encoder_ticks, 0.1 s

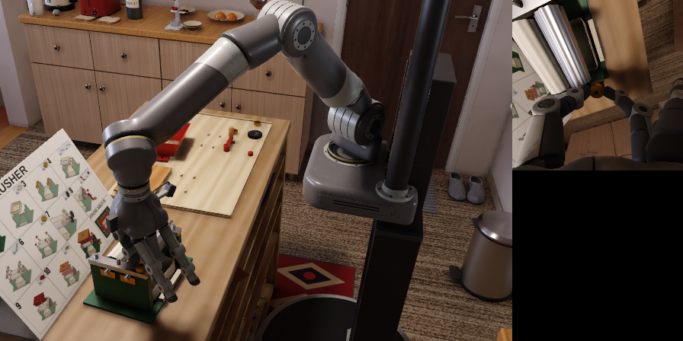R joints -54 39 0 80 -20 72 -121, 437 515 143, 1 0 -100, -90 43 0, 19, tips 0 -24 175, 30 124 157, 0 19 177, -30 125 156. Torso joints 797. Base. Camera 37 1229 877, 19 -82 -53, -97 -25 4
1435,2488,2046,2959,1822,2863,675,19,0,-24,175,30,124,157,0,19,177,-30,125,156,797,0,0,2048

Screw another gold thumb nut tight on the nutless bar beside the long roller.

1423,2489,2029,2958,1832,2865,747,4,0,-7,168,30,125,157,0,-8,166,-30,125,157,797,0,0,2048
